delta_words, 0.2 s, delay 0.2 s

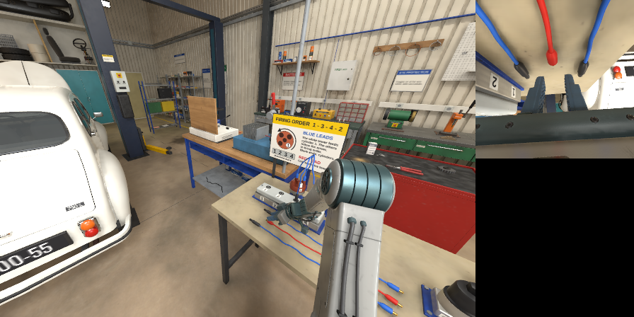R 169 602 589, -53 70 48, -67 0 -74, 27. Base. Camera 655, 0 43 90, 100 0 0

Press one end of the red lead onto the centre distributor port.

R right 2 down 29 away 1 tipnear 1 cw 1 tipright 1 close 5 B500500500
